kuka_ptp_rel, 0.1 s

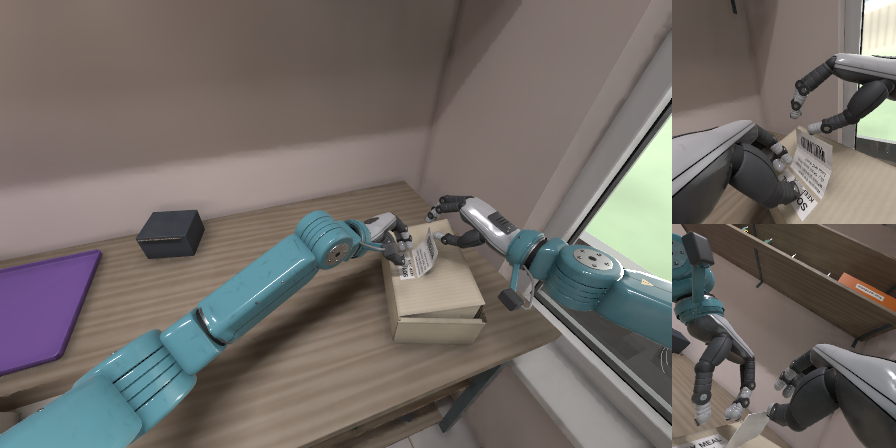R joints 39 69 -47 116 -21 -9 95, 560 -230 192, 61 43 -66, 61 27 74, 19, tips 15 30 124, 21 64 126, 4 64 125. L joints 58 -1 -55 79 34 -49 50, 551 -175 133, -5 -61 -79, -92 33 -20, 26, tips 15 -27 125, 21 -68 126, 4 -68 125. Torso joints 278. Base. Head -4 40. Camera 164 -6 543, 76 -6 -64, -7 -100 0

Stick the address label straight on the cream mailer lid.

R: PTP_REL {A1 0.25, A2 0.13, A3 -0.16, A4 0.12, A5 0.17, A6 -0.08, A7 -0.02}
R: GRIP(19.0)
L: PTP_REL {A1 0.74, A2 -0.06, A3 -0.85, A4 -0.72, A5 0.16, A6 0.56, A7 1.18}
L: GRIP(25.7)
SET_torso({t1 -0.9})
